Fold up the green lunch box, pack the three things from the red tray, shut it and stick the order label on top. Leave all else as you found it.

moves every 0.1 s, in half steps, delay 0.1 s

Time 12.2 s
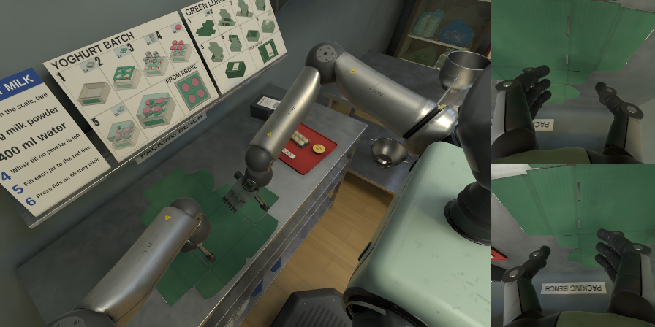C549 R488692380472591530431503428073t500454645i523544647m500544647r477544647e548580400 L446692337468591525433497426072t500545645i523456647m500456647r477456647e447593257

R506568496 L506570494
R506574496 L504576496e501544512
R506566496e492566503 L504566496502500500500e499536508
R504550498e501562508 L506550498
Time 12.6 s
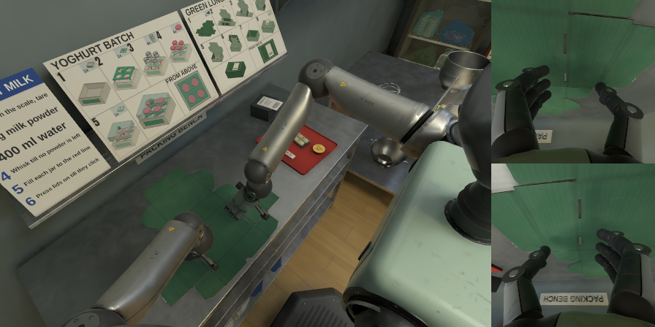C549 R489708379473591530431503428073t500454645i523544647m500544647r477544647e545590400 L447708336468591525433496426072t500545645i523456647m500456647r477456647e447601259

R504532500 L506532498
R502514500 L504516498
R512514503 L512516497
R526512506502498498500 L528516498496498500500i500497501
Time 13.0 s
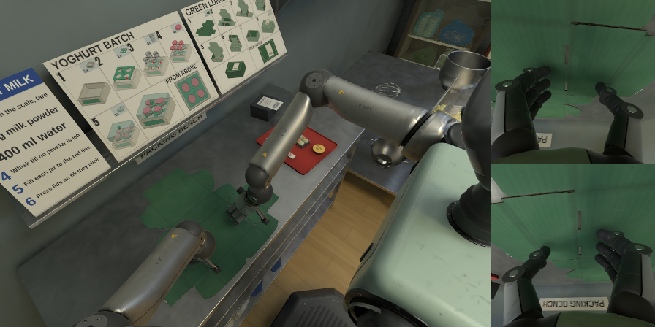C549 R489712379471591529430501428073t500454645i523544645m500544647r477544647e546598402 L447712336468591527433499426072t500545645i523460645m500456647r477456647e447605259

R541512509502494496500i500501502e524520527 L544514497496496500500i500495502
R549512511i500498502e528522528 L552514497i500491503
R551512511504494496500i500494502e523516523 L554512501494498502500i500488503
R549512511506492496500i500489502e517508515 L554512501494496502500i500484503
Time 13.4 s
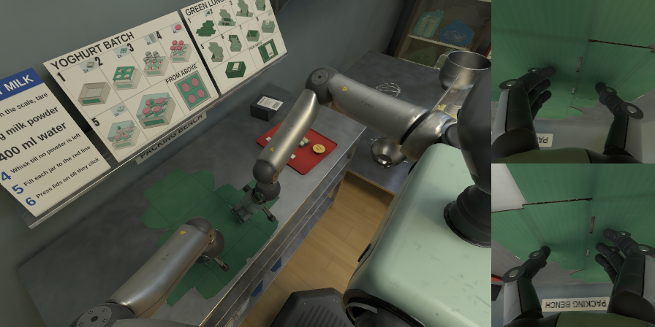C549 R496712381470591528432500427073t500454645i523555646m500544647r477544647e553600408 L456712337468591526436499423072t500546645i523466645m500456647r477456647e448606264

R539512510i500486501 L544514499496498502500i500482502
Ri500483501 Li500479502
Ri500480501 L512514497i500478502
R510510505i500480501 Li500478501
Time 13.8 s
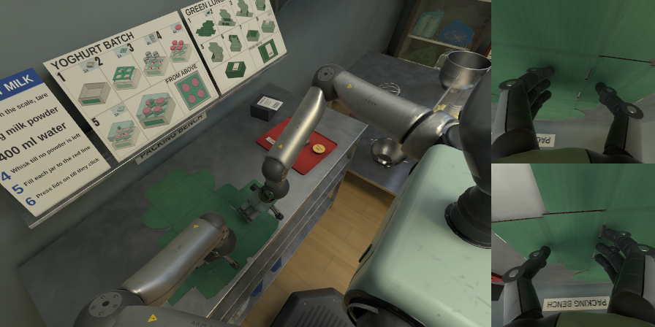C549 R500712382469591527433500425072t500454645i523553646m500544647r477544647e556600410 L460712337468591525437499423072t500546645i523463646m500456647r477456647e448607267

Ri500479501 Li500477501
R523512511506496494500i500478500 L518514499496500502500i500476501
R541512517506494494500i500477500e525522518 L534514504496498502500i500475501
R556512523504494496500i500486500e544522527 L544516505i500477500
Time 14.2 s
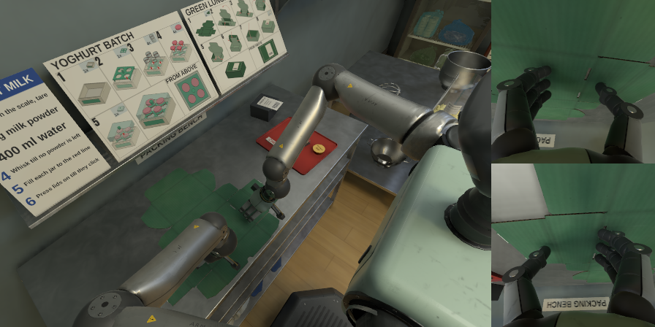C549 R502713382469591527434501425073t500454645i523543646m500544647r477544647e557599411 L462712338468591525437499422072t500546645i523455646m500456647r477456647e448607267

R560508522504492496500e542508525 L546516505496496504500
R547508517i500493500 L546516503i500489500
R525508508i500494500 L544514503494496504500i500495500
Ri500496500 L536514500i500498501
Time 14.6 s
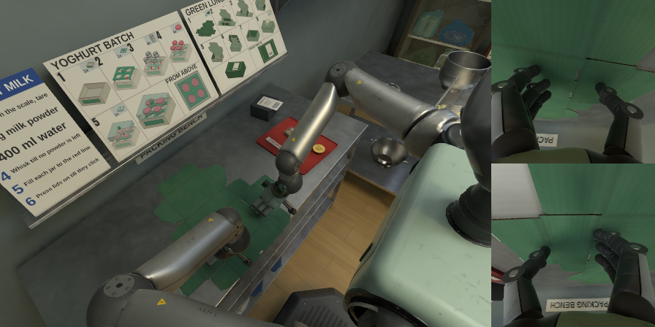C549 R511713386469591526437501422073t500454645i523538646m500544647r477544647e567602417 L470712340468591525439500421072t500545645i523444647m500456647r477456647e450609273

Ri500499501 L522514499i500500501
Ri500500501 Li500501501
Ri500501502 Li500502501
Ri500503502 L508514494i500503501
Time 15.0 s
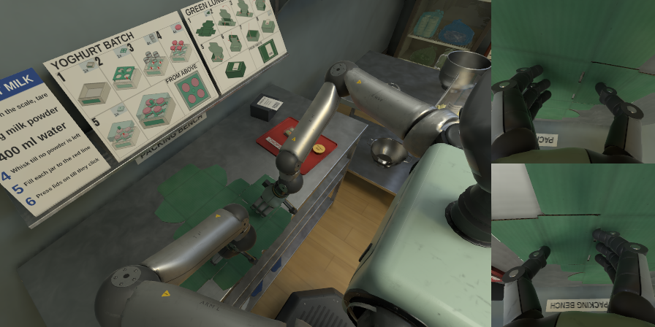C549 R512713386469591526437501422073t500454645i523538646m500544647r477544647e567601417 L473712340467591525441501420072t500545645i523447647m500456647r477456647e451610277

R504506500504498498500i500504502 L509514491492502505500i500505501
R504508500504496498500i500505502 L513514485492500505500i500506501
R504508498504494498500i500506501 L515514481492498505500i500507501
R504508496504494498500i500507501 L513514479492498505500i500508501
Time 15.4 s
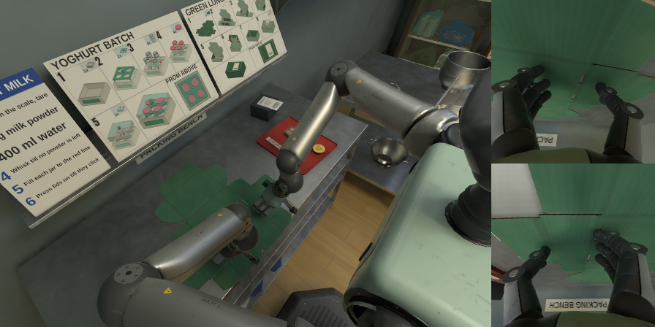C549 R512713386469591526439502421073t500454645i523539646m500544647r477544647e568601418 L475712340466591524443500418072t500546645i523449647m500456647r477456647e452610279

R506508494502494498500i500508501 L511514481492498503500i500509501
R506508494i500509501 Li500510501
Ri500510501 L505514488i500511501
Ri500510501 Li500512500
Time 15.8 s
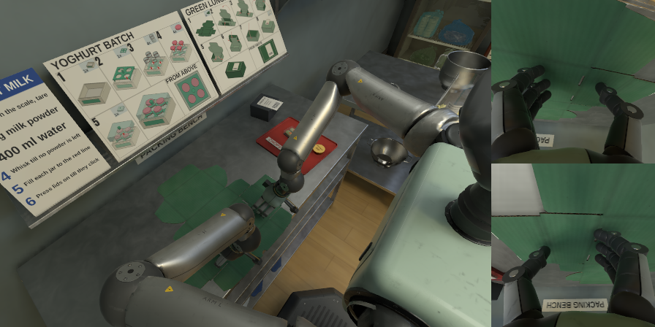C549 R512713386468591525441502420073t500454645i523540646m500544647r477544647e568601418 L476712339466591523445501417072t500546645i523449646m500456647r477456647e452611279

Ri500511501 Li500513500
R504496496i500512501 L503504488t500505500i500509501m500495500r500495500
R504476494i500513501 L501488488t500508500i500505502m500492500r500492500e505484518
R503460486494500502500 L490478501492504501500t500504500i500507501m500496500r500496500
R512458471476500506500i500498500 L475474522487508491500t500505500i500497501m500496500r500496500
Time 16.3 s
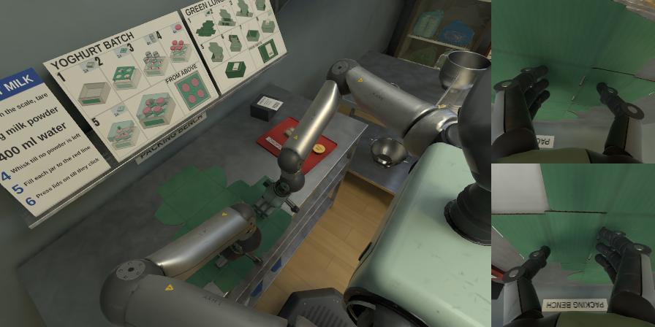C549 R512711386469592525441502419073t500454645i523550647m500544647r477544647e568600418 L476712337466592521444499417079t500549645i523455647m500452647r477452647e452610280

R521464459459498511500i500494499 L464480536483510481500t500502500i500494500m500499500r500499500
R527470446445496514500i500493499 L455484547480510475500t500505500i500489500m500496500r500496500
R528476440439494516500e636522529 L453490549480510473500t500501500i500495499m500499500r500499500
R528476438437496516500i500498500 L449490551480512471500t500504500i500494499m500496500r500496500
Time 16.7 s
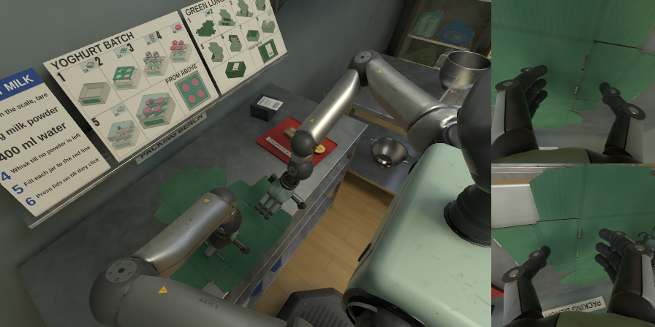C549 R516703376463593499442476422073t500454645i523546647m500544647r477544647e588599425 L468708344480597512438497421087t500553645i523451648m500449647r477449647e451605279

R526478436437496516500 L457502543484510475500t500502500i500497500m500498500r500498500
R522482434435496518500 L470522528491506483500t500505500i500495500m500495500r500495500
R516494429451500523500 L485540511495504490500t500508500i500493500m500493500r500493500
R511508415476508530500 L494548502498502496500t500510500i500490500m500490500r500490500
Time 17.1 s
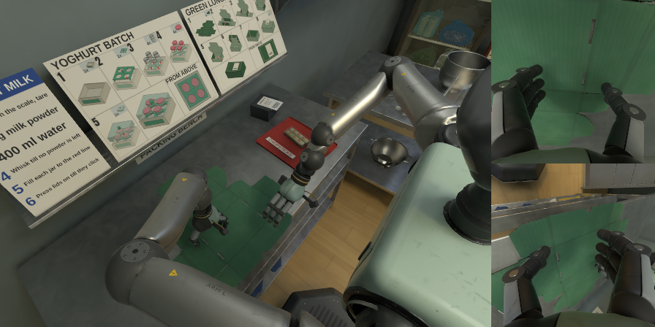C549 R521698362454577457449437441073t500454645i523545646m500544646r477544647e612606427 L460709353498600501433500426093t500556645i523445647m500445647r477445647e455606286

R506520407492516531500e511568489 L500538498t500511500i500490500m500490500r500490500
R500528412498522530500e495582484 L500522496t500508499
R496540434502528524500 L497520492t500508499r500496499
R494554462503536514500 L497520492m500498500
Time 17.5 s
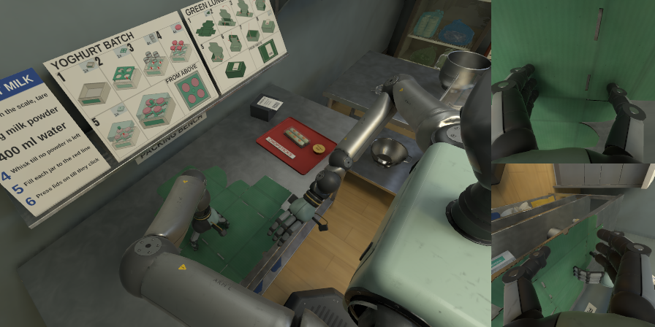C549 R522703342432559456460420455073t500454645i523544646m500544646r477544647e616626423 L459715355500600500432500427115t500566645i523434647m500433647r477433647e457610290

R493546486503532508500 Lt500505499i500498500r500499500
R498522496 Lt500503499i500499499m500499499
R500506498
Lr500501500
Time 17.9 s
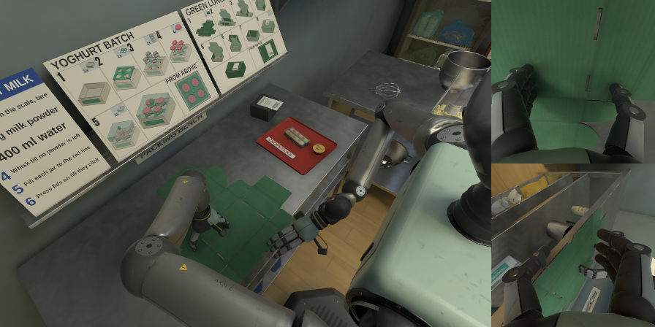C549 R521710340423555469457419461073t500454645i523544646m500544646r477544647e615636419 L459715354500600500432500427120t500570645i523433647m500432647r477432647e457610290

hold
Li500499500
R498500498 Lt500501500
R496502496 Lm500500501
hold
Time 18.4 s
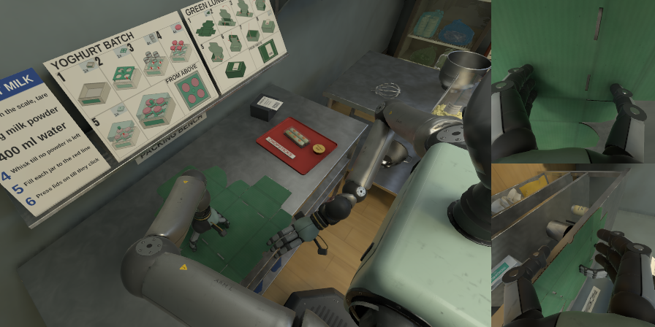C549 R521710339423555469457418461073t500454645i523544646m500544646r477544647e615637419 L459715355500600500432500427121t500570644i523433646m500432646r477432646e457610290

R496500498 Lm500501501
Lt500500501r500502501
hold
Li500501501
R490508503 L497524492m500501500
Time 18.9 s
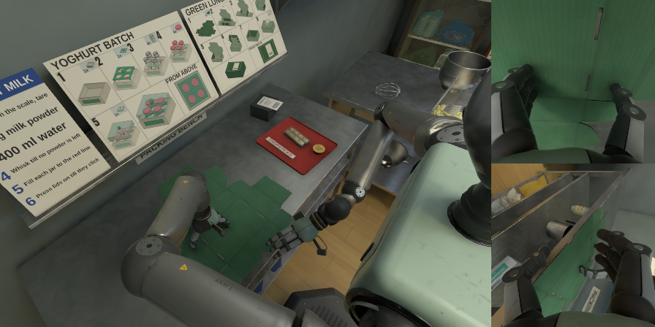C549 R521710339423555469457418461073t500454645i523544646m500544646r477544647e615637419 L459715355500600500432500427120t500570645i523432646m500432647r477432647e457610290

R478516507 L497528492i500501500
R469514512 L497530492t500499500m500501500
R465504518
R475490516e485484509
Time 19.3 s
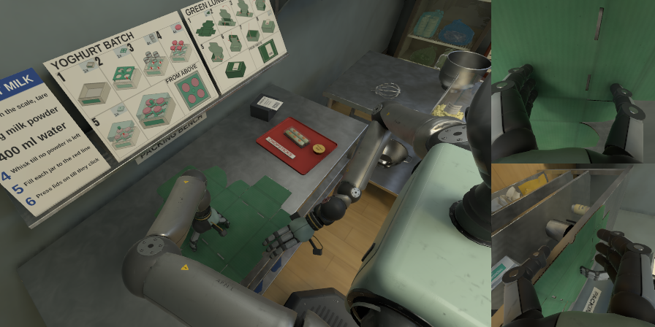C549 R516713341422555469458418461073t500454645i523544646m500544646r477544646e611637419 L459715355499600500432500427121t500571644i523432646m500432646r477433647e457610290

R488478507 Lt500498501
R494468502506492502500 Li500501501
R492460503512482505500t500501500 Lt500497502
R490456505518476507500 Lm500501501
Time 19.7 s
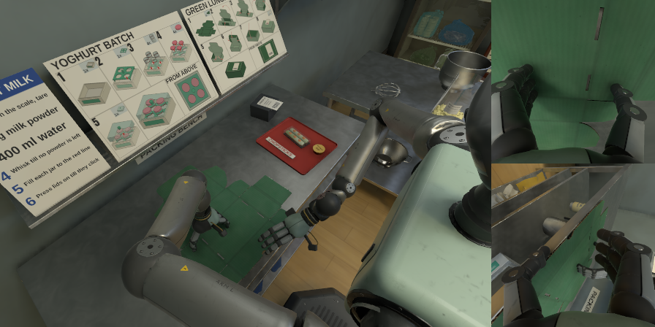C549 R514709343423555468459419459074t500453645i523544646m500544646r477544647e610634421 L459715355499600501432500427121t500571644i523432646m500432646r477433646e457610290

R488454505521470509500
R485456509523464511500t500503500 Lt500496502
R481458515525462512500e491444517
R477464523525460514500t500504500e487446513 Lt500496501i500502501
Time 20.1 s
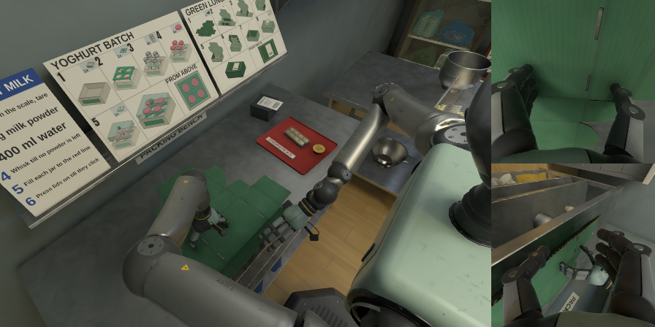C549 R513700344427556460474424440074t500452645i523544646m500544646r477544647e611625424 L459715355500600500432500426120t500570645i523432647m500432647r477432647e457610290

R474472530525458516500 Lm500502501
R466484538521462513500 Lt500496501
R463496544515466509500
R461508545506470506500 Lt500495502
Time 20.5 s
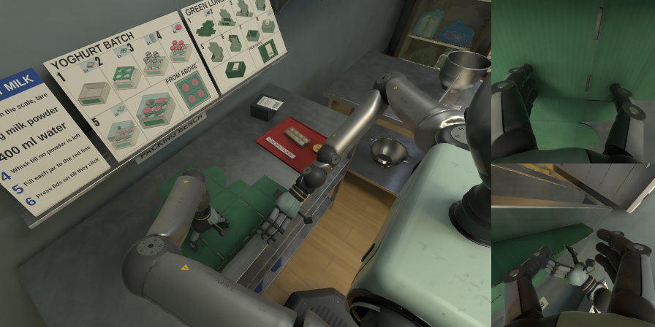C549 R507695351435556448505435424070t500456645i523544646m500544646r477544647e606614426 L459715355500600500432500426121t500570645i523432647m500432647r477432647e457610290

R463516542502476502500
R468522536502484502500t500498501 Li500503501r500502501
R474524528502490502500t500496501e468500498
R479522519502494500500 Le502510502
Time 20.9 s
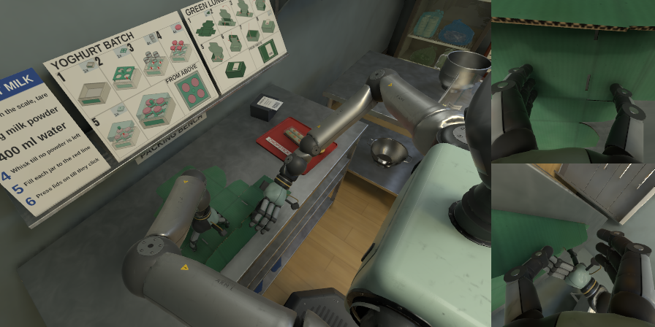C549 R502698358442556440517436425068t500459645i523544646m500544647r477544647e601614426 L459715355500600500432500426120t500570645i523432647m500432647r477432647e457610290

R483520515t500494500 Lt500494502r500503501
R487514509t500491500 Lm500503501
Rt500487500 Li500504500m500503500
R490508503t500484500
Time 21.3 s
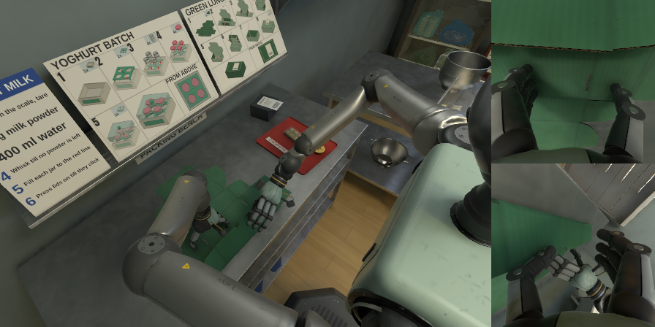C549 R500701361444556439518436425063t500464644i523544646m500544646r477544647e597614426 L459715355499600500432500426120t500570645i523432647m500432647r477432647e457609290

Rt500482500 Lt500493502
Rt500480500 L499530490i500503501
Rt500479500
Rt500477500 Lt500492502m500503501
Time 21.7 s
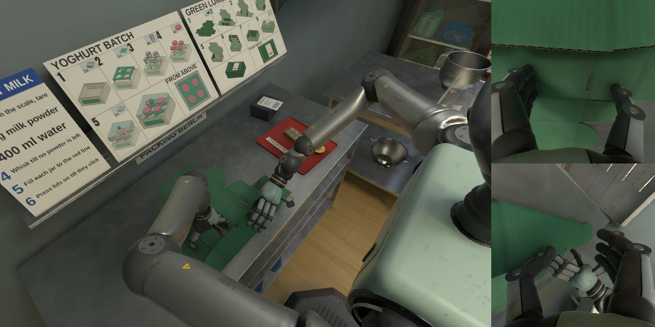C549 R500701361444556439518437425064t500462644i523544646m500544646r477544647e597614426 L459715355499600501432500426120t500570645i523433646m500433646r477432647e457609290

Rt500476499
Rt500475499
Rt500475499 Lt500492502i500504502
Rt500474498 Lm500503502
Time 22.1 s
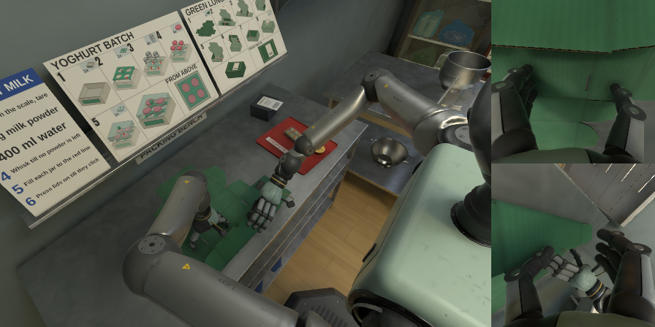C549 R500701360444556439518437425067t500460644i523544646m500544647r477544647e597614426 L459715355499600500433500426120t500570645i523432646m500432646r477432646e457609290

Rt500474498 Lr500504501
Rt500473497
Rt500473497 Lt500491503
Rt500472497
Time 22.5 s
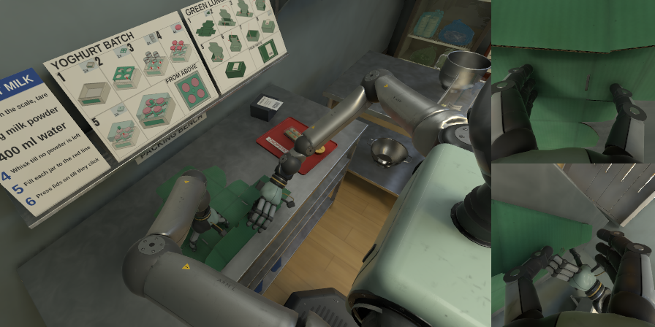C549 R500700360444556439518437425069t500458644i523544646m500544646r477544647e597613426 L459715355499600500433500426120t500570644i523432647m500432647r477432647e457609290

Lm500504501
R491512511 Li500505502
R496504506
R504496502t500473497
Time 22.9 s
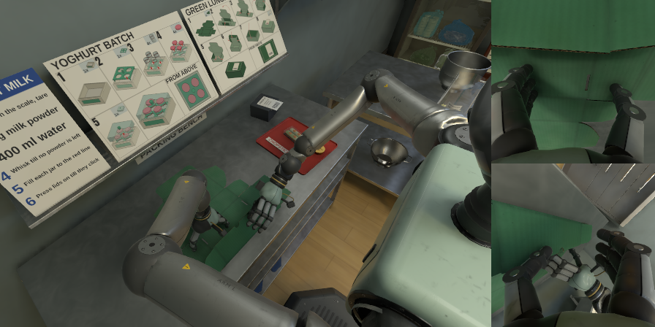C549 R500700360444556439519437425070t500456645i523544646m500544646r477544647e598613426 L459715355499600500433500426120t500570645i523432647m500432647r477433647e457609290

R516486493500500500500
R527478482
R534478470t500486497 Li500505501
R540482461498502496500t500494499 Lt500490503
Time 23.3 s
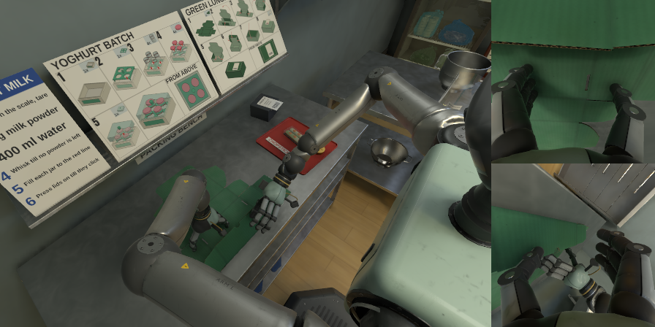C549 R503696358444556439519437425087t500440644i523544646m500544646r477544647e601612427 L459715355500600500433500426120t500570645i523432647m500432647r477433647e457609290

R538490462489508489500t500502500 Li500505501
R532498466481516481500t500507501
R529504480476524475500t500510502
R528508492472528470500t500514502e524506498
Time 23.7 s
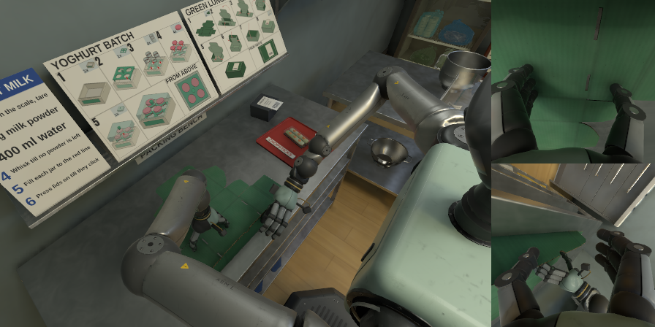C549 R513694350444556439505428430088t500438643i523544646m500544646r477544647e609613427 L459715355500600500433500426120t500570645i523432647m500432647r477433647e457609290

R533516520472526472500t500513501e534500498 Lt500489503
R541526551476522475500t500510501
R544530569479520477500t500506500 Li500506502
R540530568481518479500e556506490 Lm500504501
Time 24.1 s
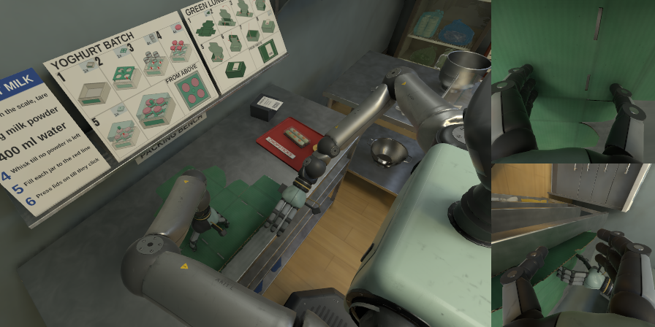C549 R520697355444556439480419445076t500451645i523544646m500544646r477544646e617613426 L459715355499600500433500426120t500570645i523432646m500432647r477433647e457609290

R526526566485514483500e540508491
R510522561489510489500
R491508551496504494500 Lr500502501
R477496544 Lt500488503
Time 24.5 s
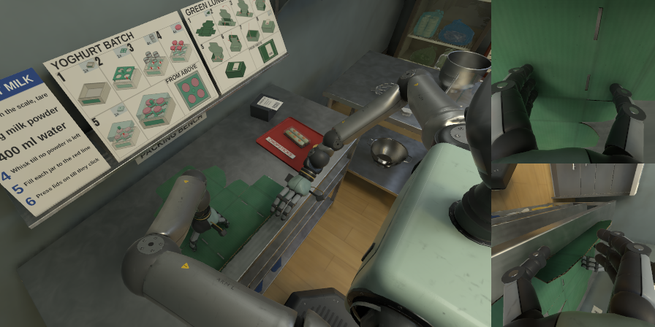C549 R526703370444555438464417458073t500453645i523544646m500544647r477544647e625614425 L459715355500600500433500426120t500570645i523432647m500432646r477433647e457609290

R464488534
R456486529
R445486520
R437486512
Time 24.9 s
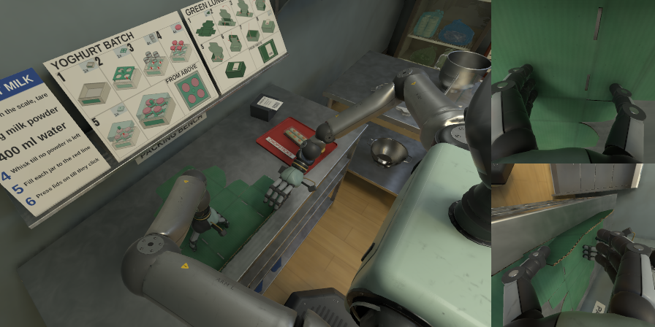C549 R518701379445556438463417459073t500453645i523544646m500544647r477544647e619613426 L459715355499600500433500426120t500569645i523432647m500432646r477432647e457609290

R433488494 Li500507501m500505501
R432490476t500501500e440502504 Lr500503501
R439496458 Lt500488503
R455502449 Li500507502
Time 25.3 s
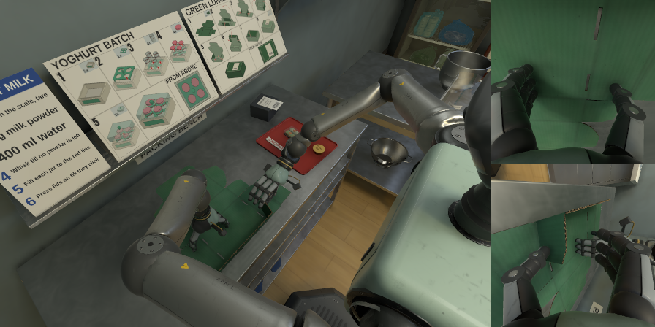C549 R504698376445556438463417458073t500453645i523544646m500544647r477544647e607614426 L459715355499600500433500426119t500570645i523433646m500433646r477432647e457609290

R470504444500502500500t500502500 Lm500505502
R486508443t500502501
R497510448
R505510456
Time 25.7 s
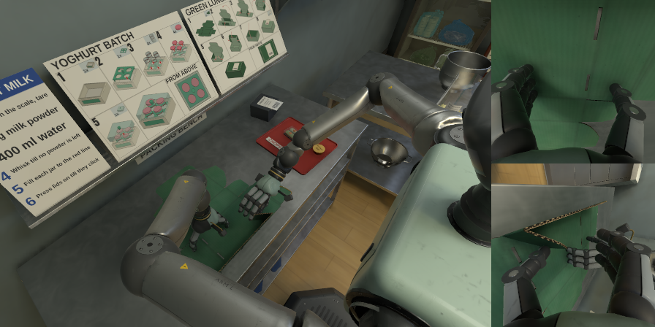C549 R499699365444556439463417459073t500454645i523544646m500544646r477544647e602617426 L459715355499600500433500426119t500569645i523433646m500432646r477432647e457609290

R506506472
R501502490t500501500
R486502529
R470504570e484488501
